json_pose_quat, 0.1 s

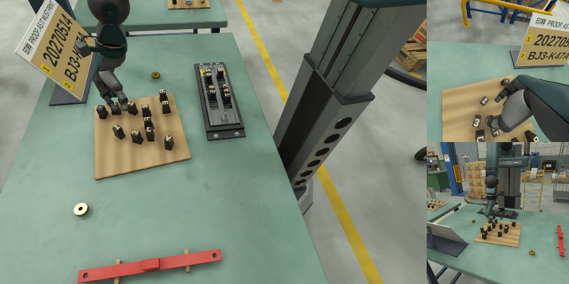R 618 68 110, -17 49 -85, 61 -63 -48, 21, tips 15 22 124, 15 72 125, 6 44 74. Base. Camera 508 550 555, -18 -57 -80, -97 25 4
{"arm": {"position": [0.618, 0.068, 0.110], "rotation": [0.269, -0.902, -0.337, -0.005], "gripper": 0.021, "thumb": [0.015, 0.022, 0.124], "index": [0.015, 0.072, 0.125], "middle": [0.006, 0.044, 0.074]}, "base": [0.000, 0.000, 0.000]}

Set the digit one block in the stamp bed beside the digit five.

{"arm": {"position": [0.634, 0.077, 0.108], "rotation": [0.280, -0.909, -0.309, -0.009]}}
